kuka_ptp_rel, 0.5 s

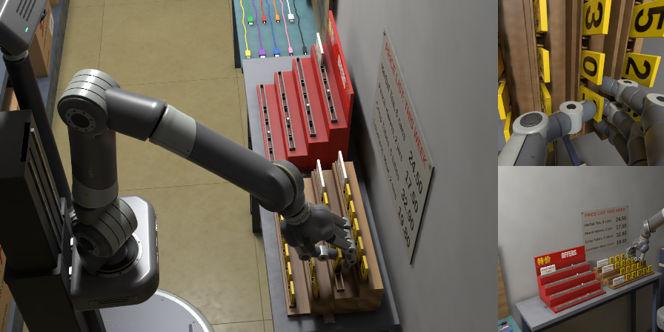R joints 38 0 18 118 1 44 -38, 558 -144 101, 43 -1 -90, 90 -4 43, 0, tips 0 7 166, 30 30 178, 0 28 181, -30 30 178. Torso joints 550. Camera 291 -1091 1448, 7 68 -73, 99 -12 -2

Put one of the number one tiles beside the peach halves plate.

PTP_REL {A1 -0.08, A2 -1.54, A3 -0.34, A4 -2.37, A5 -1.46, A6 4.53, A7 -0.66}
